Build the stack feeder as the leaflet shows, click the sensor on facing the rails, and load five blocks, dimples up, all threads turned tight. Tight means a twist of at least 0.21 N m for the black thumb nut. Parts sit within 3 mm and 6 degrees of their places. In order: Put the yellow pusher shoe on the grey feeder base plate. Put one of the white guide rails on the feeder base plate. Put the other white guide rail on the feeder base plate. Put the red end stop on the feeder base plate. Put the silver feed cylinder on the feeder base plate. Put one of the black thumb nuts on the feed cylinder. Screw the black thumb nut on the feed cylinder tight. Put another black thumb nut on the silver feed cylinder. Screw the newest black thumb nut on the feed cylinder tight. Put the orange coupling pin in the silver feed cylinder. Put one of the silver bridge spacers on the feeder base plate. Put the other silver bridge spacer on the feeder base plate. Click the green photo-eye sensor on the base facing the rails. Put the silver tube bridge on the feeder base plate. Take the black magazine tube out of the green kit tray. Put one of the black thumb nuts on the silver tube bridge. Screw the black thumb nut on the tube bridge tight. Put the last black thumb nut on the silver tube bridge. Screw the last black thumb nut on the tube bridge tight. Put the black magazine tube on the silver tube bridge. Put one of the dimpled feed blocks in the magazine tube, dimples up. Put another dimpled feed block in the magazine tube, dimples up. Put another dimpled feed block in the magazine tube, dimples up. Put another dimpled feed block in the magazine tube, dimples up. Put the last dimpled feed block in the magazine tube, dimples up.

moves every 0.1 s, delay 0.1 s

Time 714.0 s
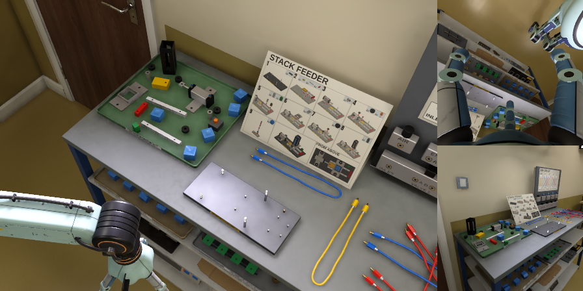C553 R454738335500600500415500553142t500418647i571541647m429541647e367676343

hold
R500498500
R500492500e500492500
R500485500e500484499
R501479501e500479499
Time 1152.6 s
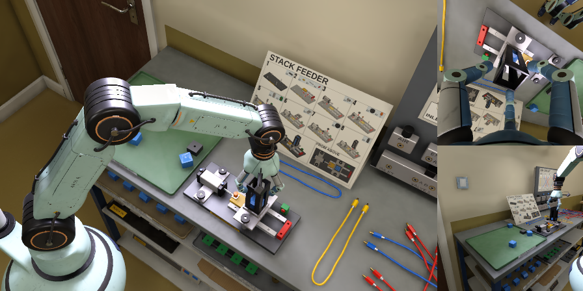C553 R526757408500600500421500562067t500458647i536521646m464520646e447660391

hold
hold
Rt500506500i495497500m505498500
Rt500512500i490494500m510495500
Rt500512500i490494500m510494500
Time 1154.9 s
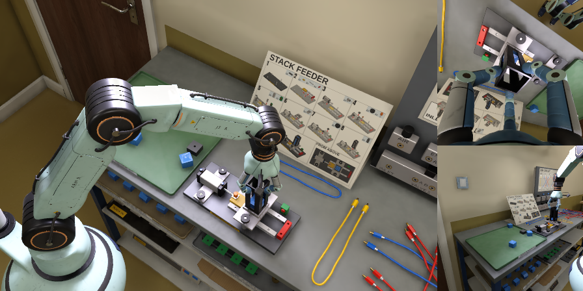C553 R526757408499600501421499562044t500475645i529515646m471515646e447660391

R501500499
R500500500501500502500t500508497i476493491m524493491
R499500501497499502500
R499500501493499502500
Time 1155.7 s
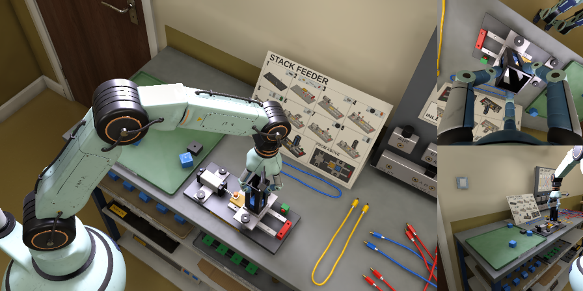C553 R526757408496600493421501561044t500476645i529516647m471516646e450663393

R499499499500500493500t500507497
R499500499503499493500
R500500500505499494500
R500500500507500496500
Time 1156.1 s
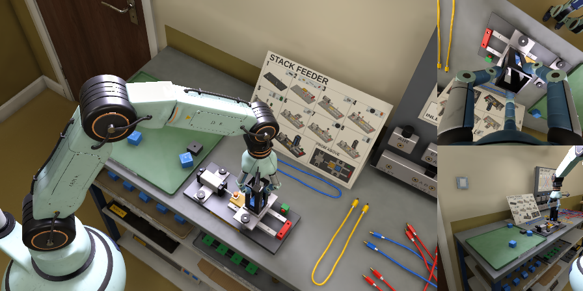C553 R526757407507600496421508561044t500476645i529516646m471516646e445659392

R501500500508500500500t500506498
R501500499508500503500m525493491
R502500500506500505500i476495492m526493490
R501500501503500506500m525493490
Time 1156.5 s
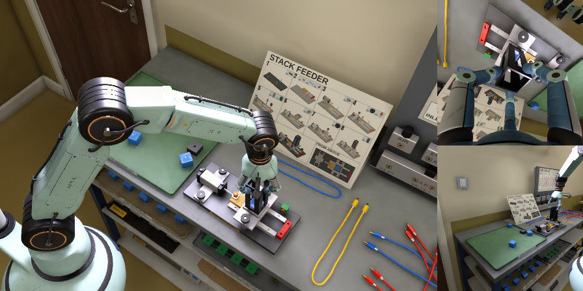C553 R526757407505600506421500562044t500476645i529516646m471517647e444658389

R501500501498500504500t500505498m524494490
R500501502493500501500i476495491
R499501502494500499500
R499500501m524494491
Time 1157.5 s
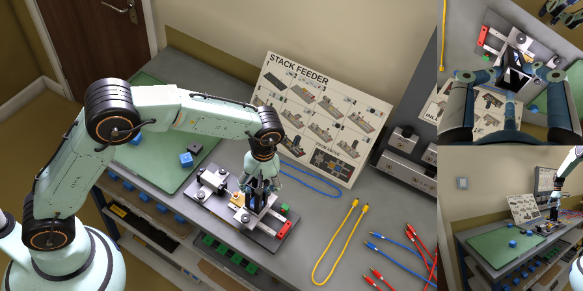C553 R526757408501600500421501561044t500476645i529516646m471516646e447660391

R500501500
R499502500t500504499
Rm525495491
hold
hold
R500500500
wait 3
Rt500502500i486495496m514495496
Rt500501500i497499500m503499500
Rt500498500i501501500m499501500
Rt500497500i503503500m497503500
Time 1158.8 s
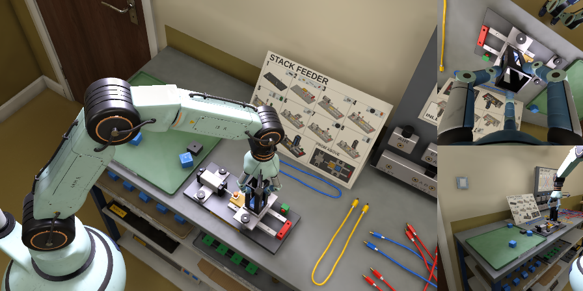C553 R526757408501600500421500561046t500475646i530516647m470516647e447660391

Rt500489500i506505500m494505500
Rt500486501i508506500m492506500
Ri504503500m495503500
Ri501501500m499500500
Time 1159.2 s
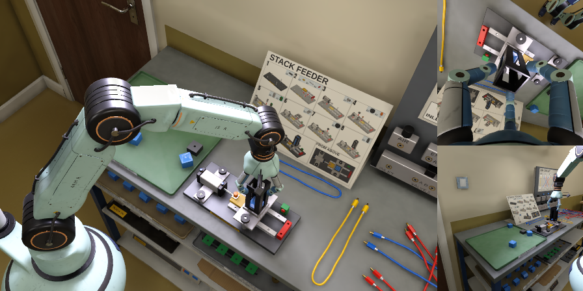C553 R526757408501600500421500561065t500463646i536521647m463521646e447660391

Rt500498500m502499500
hold
hold
R500491500
R500484500
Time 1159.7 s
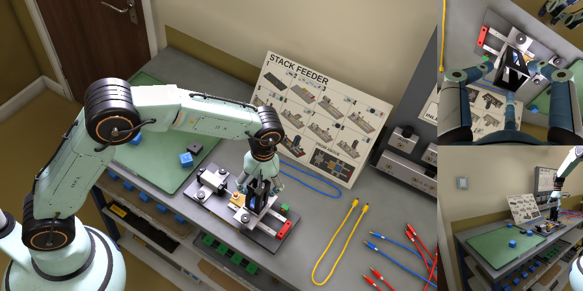C553 R526756408501600500421500561067t500459646i536521647m464521647e446660391

R500488500
hold
R500500500
hold
hold
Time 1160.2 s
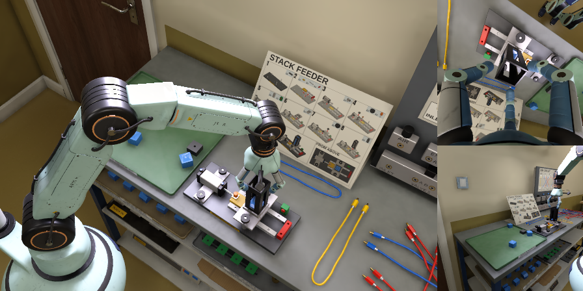C553 R526752408501600500421500561067t500459646i536521647m464521647e445659390

R496487514t500505500i495497500m504498500
R492476531500501500500
R488482545t500501500i499499500m501499500
R485494553500502501500t500504499i494497498m506496498
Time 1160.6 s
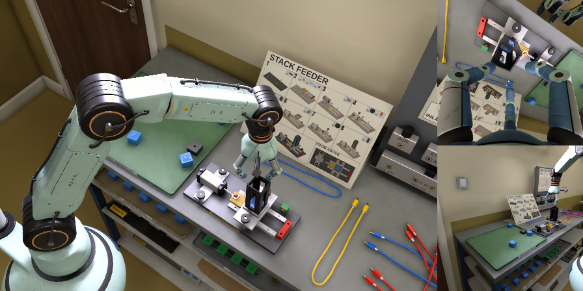C553 R523746419501600500422501562059t500463646i533519647m467519647e443658394

R485500556500502501500t500501500i499499500m501500500
R485501557501502500500t500506499i492495498m507496498
R485500557501502500500t500499501i501501501m499500501
R485500557501502500500
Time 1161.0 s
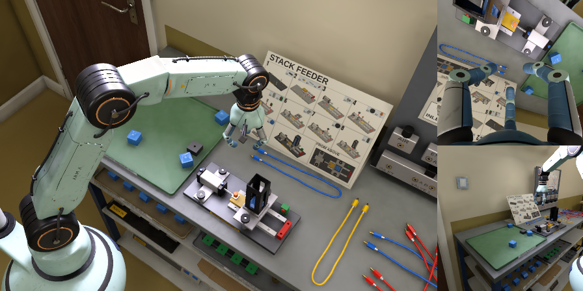C553 R516746444500600499424501565049t500467646i528516646m471516645e442661404

R485500556501502500500
R485500556501502501500t500499500
R485500557501502501500
R485501556501502500500
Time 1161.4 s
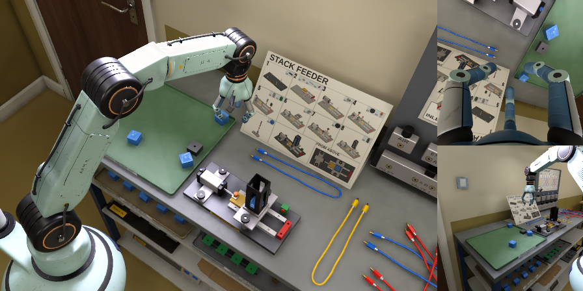C553 R509746469500600500426500567055t500464647i531518647m469517647e443668415

R485501557501502500500
R485503556
R486513552500502500500
R488526546
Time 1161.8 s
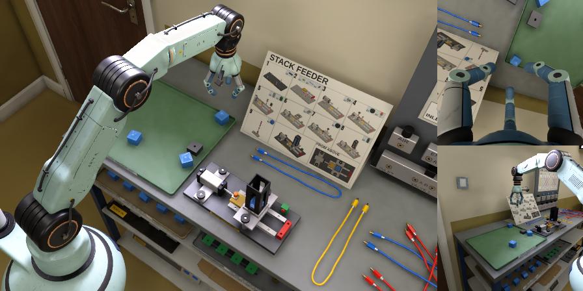C553 R504747491500600499427500569055t500464647i531518647m469517647e444676426

R492541532501502500500
R496551517
R498554506501502500500
R499553501501502500500
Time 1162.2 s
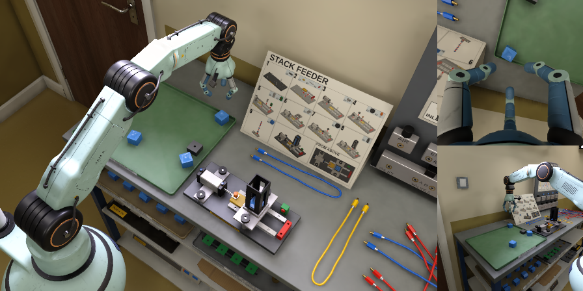C553 R500766503500600499429500571056t500464647i531518647m469517647e446689437

R500546500
R501535500
R501518500
R500505499500501500500
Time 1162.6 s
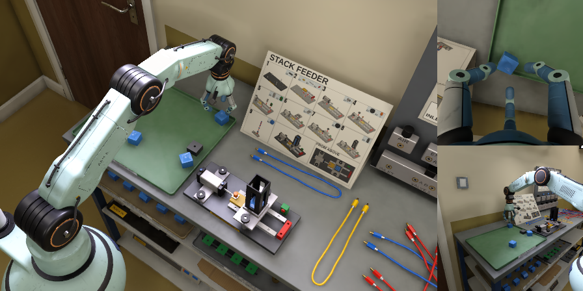C553 R500784504500600500431500572056t500464647i531518647m469517647e448695439

hold
hold
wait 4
R501499501
hold
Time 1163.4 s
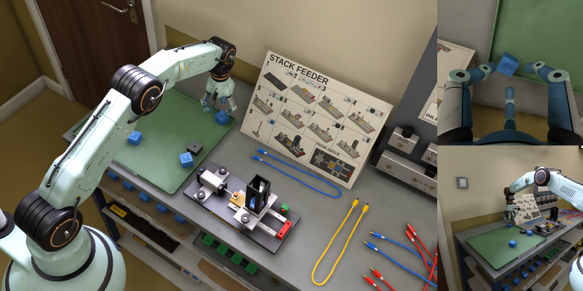C553 R500784503500600500431500573056t500464647i531518647m469517647e448695439

R500500500
hold
R500501500
R500507500
R501514501
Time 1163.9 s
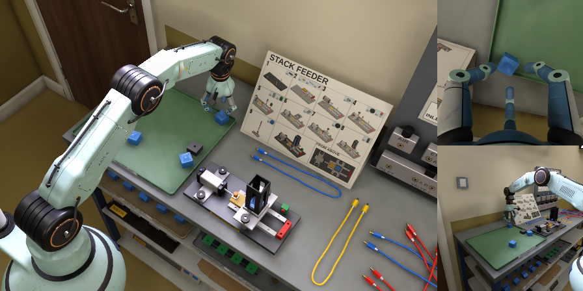C553 R500784503500600500431500573056t500464647i531518647m469517647e448695439

R501519501
R500519500
R500514500
R500509500
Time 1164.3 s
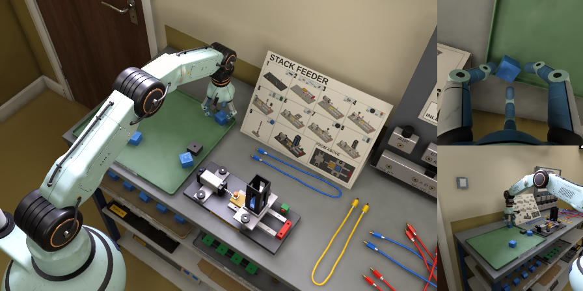C553 R501791504500600500431500573056t500464647i531518647m469517647e449699441

R500504500
hold
hold
Rt500512500i489494500m510494500
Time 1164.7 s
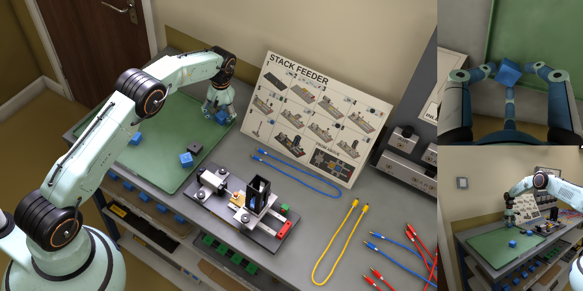C553 R501794504500600500431500573056t500464647i531518647m469517647e449700441

hold
Rt500513500i489493500m511494500
Rt500501499i497498499m503499499
R500501500t500504497i493496496m507497496
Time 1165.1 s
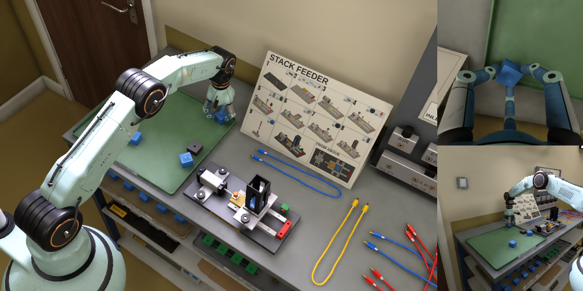C553 R501793504500600500431500573041t500473648i525515648m475514648e449700441

Rt500507496i489494494m511494495
Rm510495496
hold
Ri490495497
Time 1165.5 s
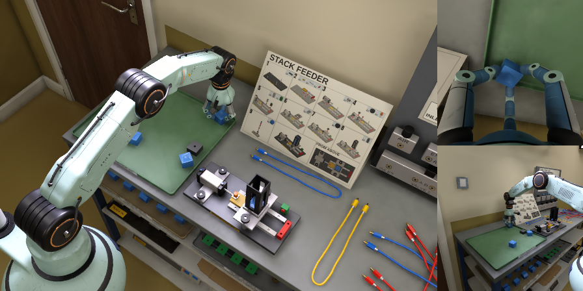C553 R501794504500600500431500573040t500473646i524514646m475514647e449700441

hold
hold
R500474500500502500500
R500449500500506500500
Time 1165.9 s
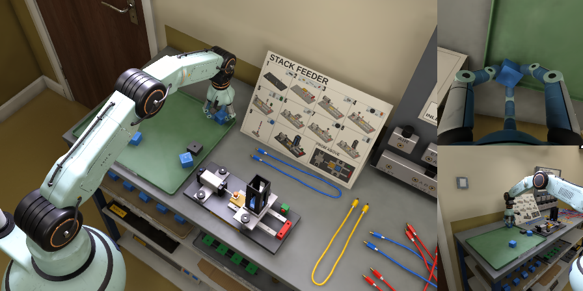C553 R501794504500600500431500573040t500473646i524514647m475514647e449700441

R499438499500511500500
R500440499500516500500
R500442499500517500500
R501441498500517500500
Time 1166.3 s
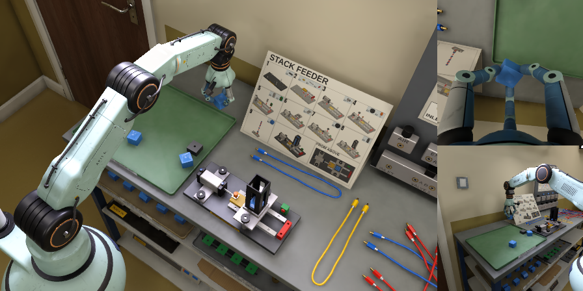C553 R501766504500600500446500584040t500473646i524514647m475514647e446689437

R503443489500517501500
R505451478499518501500
R510464464499518500500
R513479451500517500500
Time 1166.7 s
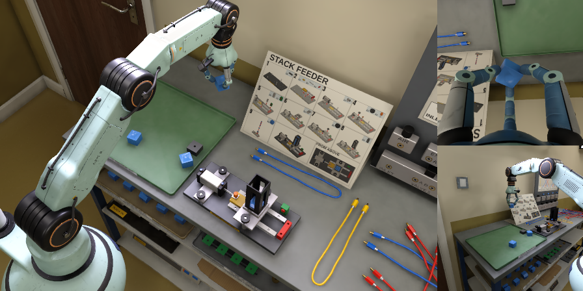C553 R502743497500600500471500596040t500473646i524514647m475514647e445680430

R514491445500517501500
R515497443500517500500
R516500443499517500500t500506498i489496496
R515500443499517500500
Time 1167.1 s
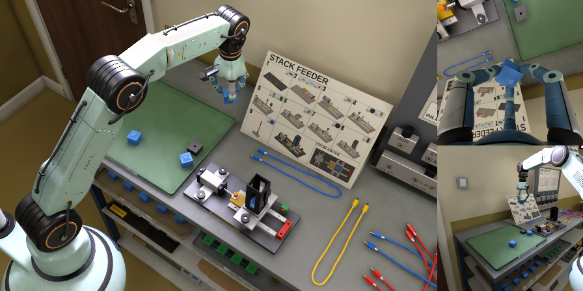C553 R509739472500600501497499600040t500473646i524514647m475514647e442667414

R515500443500517500500
R515499442500517500500
R516500442499517500500
R516500443499518500500
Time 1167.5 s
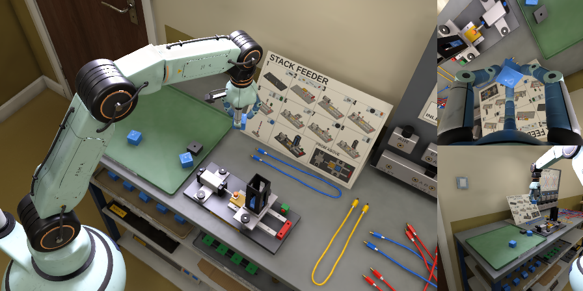C553 R515739447500600501523499597040t500473646i524514647m475514647e441660402

R516500443499518500500
R515500443499517500500
R515500444499517500500
R514502449499516500500
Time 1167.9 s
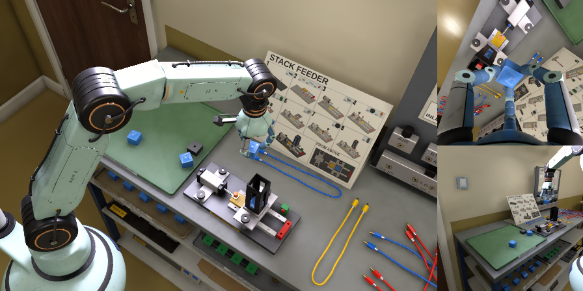C553 R521739425500600501546499589040t500473646i524514647m475514647e441658395

R510512465500511500500
R505521482500505500500
R501515494499502500500
R500505499
